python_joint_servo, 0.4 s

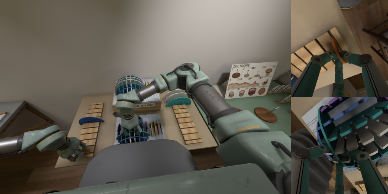R joints 86 4 -109 108 -117 85 -42, 336 47 116, -13 -1 -99, 51 -86 -6, 30, tips 0 -30 147, 8 5 146, -26 15 147. L joints 82 74 -125 134 -145 74 -131, 271 348 60, 0 1 -100, -100 0 0, 0, tips 0 10 146, 5 -4 145, -5 -4 145. Torso joints 450. Base. Camera 103 -6 683, 65 -8 -75, -11 -99 0
right.servo_j([1.497, 0.077, -1.904, 1.878, -2.045, 1.478, -0.734])
right.gripper.move(0.030)
right.move_thumb(0.000, -0.030, 0.147)
right.move_index(0.008, 0.005, 0.146)
right.move_middle(-0.026, 0.015, 0.147)
left.servo_j([1.434, 1.287, -2.186, 2.343, -2.535, 1.298, -2.284])
left.gripper.move(0.000)
left.move_thumb(0.000, 0.010, 0.146)
left.move_index(0.005, -0.004, 0.145)
left.move_middle(-0.005, -0.004, 0.145)
torso.move(0.450)
base.move(0.000, 0.000, 0.000)

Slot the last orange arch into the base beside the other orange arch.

right.servo_j([1.552, 0.093, -1.867, 1.917, -2.002, 1.508, -0.738])
right.move_middle(-0.025, 0.015, 0.147)
left.servo_j([1.535, 1.324, -2.152, 2.398, -2.457, 1.400, -2.355])
left.gripper.move(0.045)
left.move_thumb(0.000, -0.022, 0.122)
left.move_index(-0.030, 0.017, 0.107)
left.move_middle(0.030, 0.017, 0.107)
